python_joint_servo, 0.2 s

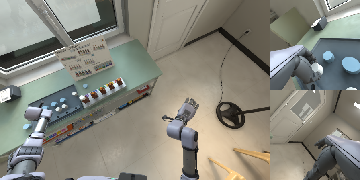R joints -26 7 135 139 58 -140, 390 -304 244, 37 -38 -85, 75 -42 51, 96, tips 15 -12 123, 26 105 124, 5 106 125, -16 106 122, -40 102 103. L joints -4 43 48 7 -48 91, 257 766 59, 0 1 -100, 8 -100 -1, 26, tips 15 -26 124, 22 -67 125, 5 -68 125, -12 -41 57, -27 -38 53. Torso joints 609. Base. Camera 216 6 916, 36 4 -93, 10 -99 0
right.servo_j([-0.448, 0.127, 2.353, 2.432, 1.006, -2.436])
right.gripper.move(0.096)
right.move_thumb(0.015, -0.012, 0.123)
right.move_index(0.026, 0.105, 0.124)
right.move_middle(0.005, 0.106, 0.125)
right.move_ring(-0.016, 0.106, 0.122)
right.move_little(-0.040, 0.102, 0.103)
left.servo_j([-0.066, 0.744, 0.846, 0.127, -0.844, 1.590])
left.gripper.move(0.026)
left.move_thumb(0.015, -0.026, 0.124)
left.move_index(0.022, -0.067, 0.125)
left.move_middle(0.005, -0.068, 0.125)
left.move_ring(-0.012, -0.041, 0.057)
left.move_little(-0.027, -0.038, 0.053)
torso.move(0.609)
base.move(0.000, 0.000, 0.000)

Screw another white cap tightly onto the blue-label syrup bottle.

right.servo_j([-0.447, 0.125, 2.352, 2.430, 1.005, -2.436])
left.servo_j([-0.276, 0.897, 1.176, 0.278, -1.015, 1.692])
left.gripper.move(0.011)
left.move_thumb(0.017, -0.043, 0.119)
left.move_index(0.021, -0.059, 0.123)
left.move_middle(0.005, -0.061, 0.123)
left.move_ring(-0.012, -0.042, 0.056)
left.move_little(-0.027, -0.039, 0.052)
